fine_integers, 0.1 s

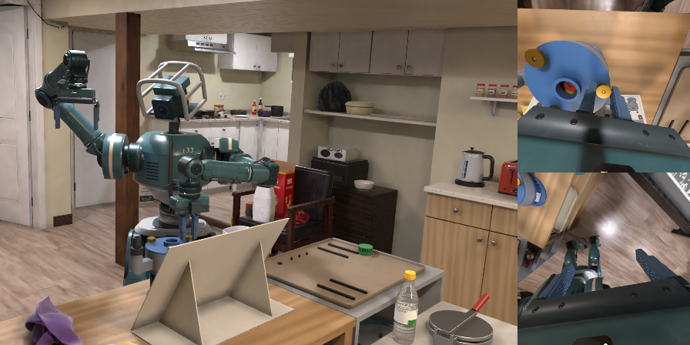R 297 -292 467, 0 0 -100, 0 -100 0, 110. L 520 88 175, 0 0 -100, -50 87 0, 25. Base. Camera 2033 154 652, -98 9 -18, 8 100 5
29662,-29204,46709,-31413,-5,0,11000,52031,8835,17477,8090,-30340,72,2541,0,0,0

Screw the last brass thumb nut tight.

29666,-29201,46710,-31413,-5,0,11000,52030,8833,17478,7995,-30364,72,3480,-1,3,0
